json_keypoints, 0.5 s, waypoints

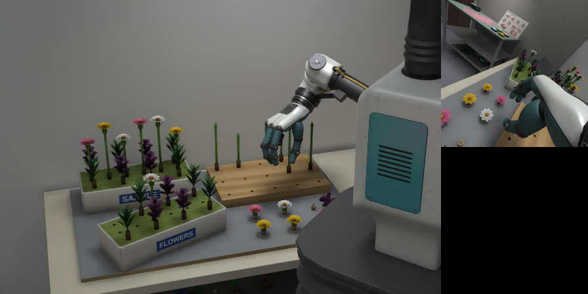R 439 -322 142, -9 30 -95, 38 89 25, 40, tips 15 19 124, 24 74 125, 6 75 125, -10 40 66, -21 39 60. Base. Camera -376 1036 989, 53 -72 -46, -81 -58 -2
{"arm": {"points": [449.6, -357.8, 256.0, 427.8, -349.0, 134.5, 450.8, -295.1, 149.3], "thumb": [15.0, 19.0, 124.2], "index": [23.8, 74.2, 125.2], "middle": [6.2, 74.7, 124.9], "ring": [-9.7, 40.5, 66.2], "little": [-21.4, 38.8, 60.0]}, "base": [0.0, 0.0, 0.000]}

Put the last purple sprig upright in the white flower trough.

{"arm": {"points": [368.1, -444.3, 180.0, 339.4, -419.9, 62.1, 357.7, -366.7, 84.2], "thumb": [15.1, 18.6, 124.2], "ring": [-9.8, 40.6, 65.5], "little": [-21.3, 38.8, 60.0]}}
